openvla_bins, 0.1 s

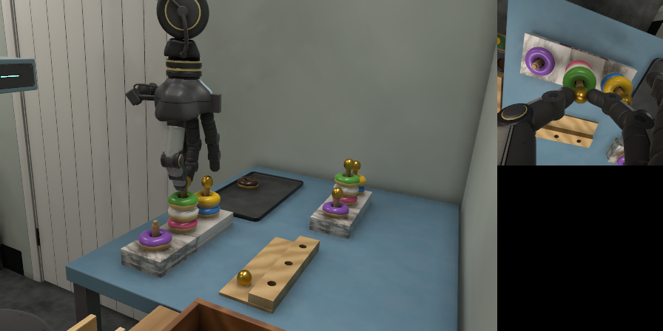R -117 18 733, -4 95 30, 20 -28 94, 14, tips 0 -19 174, 30 95 176, 0 19 177, -30 95 176. Camera 367, 5 -96 -28

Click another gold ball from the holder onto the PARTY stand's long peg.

128 127 128 128 128 128 3 128 121 130 128 128 128 128 139 132 128 128 128
